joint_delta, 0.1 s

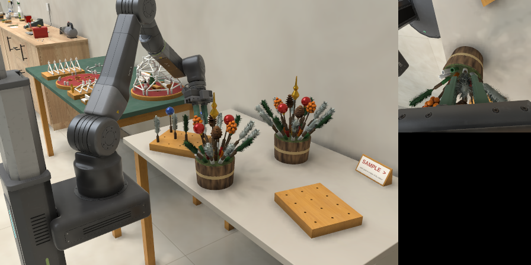R joints -27 44 83 -20 78 -61, 517 85 194, -20 -47 -86, 96 5 -26, 25. Torso joints 467. Base. Camera -313 -1103 756, 52 76 -39, 82 -57 -3

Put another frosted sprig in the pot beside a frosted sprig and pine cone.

R501502500502501504523 B500500500
